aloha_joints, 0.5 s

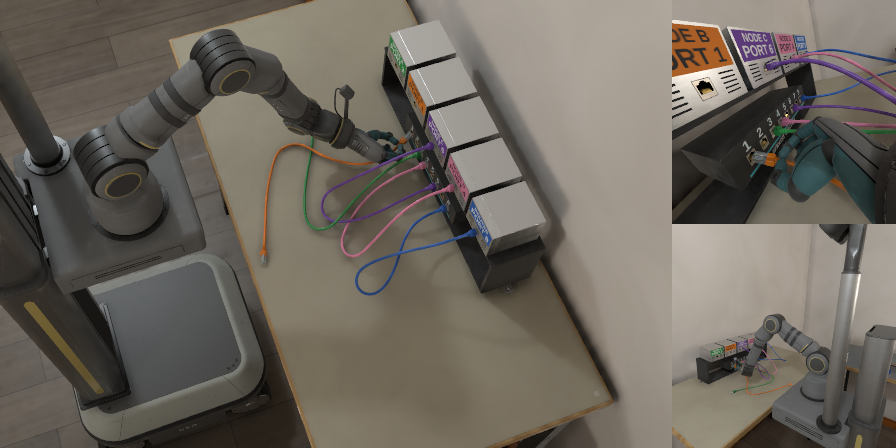R joints -9 53 2 105 54 -53 53, 612 -15 847, 88 10 -47, 10 -99 -3, 0, tips 13 31 91, 16 46 93, 6 38 53. Torso joints 547. Base. Camera 129 -837 2351, 18 41 -89, 94 -35 2
[-0.159, 0.918, 0.031, 1.834, 0.947, -0.931, 0.930, 0.00, 0.013, 0.031, 0.091, 0.016, 0.046, 0.093, 0.006, 0.038, 0.053, 0.547, 0.000, 0.000, 0.000]

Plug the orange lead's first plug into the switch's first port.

[-0.173, 0.892, 0.076, 1.731, 1.329, -0.904, 0.571, 0.00, 0.020, 0.058, 0.067, 0.024, 0.018, 0.064, 0.006, 0.038, 0.053, 0.547, 0.000, 0.000, 0.000]
